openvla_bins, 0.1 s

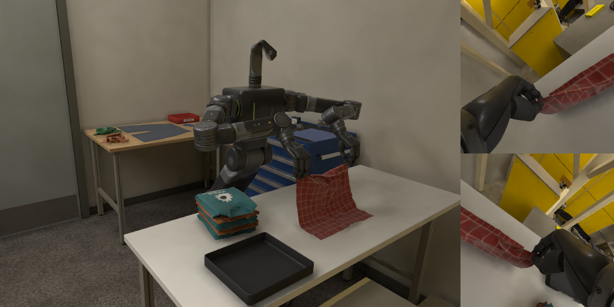R 277 84 1355, 3 97 24, 59 17 -79, 0, tips 17 46 122, 22 58 126, 4 54 125, -13 51 121, -28 53 110. L 518 37 1526, 3 97 24, -59 -18 79, 0, tips 18 -46 121, 23 -59 126, 4 -54 124, -13 -52 122, -28 -53 109. Base. Camera 1482, 2 -96 -29

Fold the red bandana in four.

125 131 133 128 128 128 0 128 128 128 128 128 128 128 128 128 128 128 128 128 128 128 125 131 133 128 128 128 0 128 128 128 128 128 128 128 128 128 128 128 128 128 128 128 128 128 128
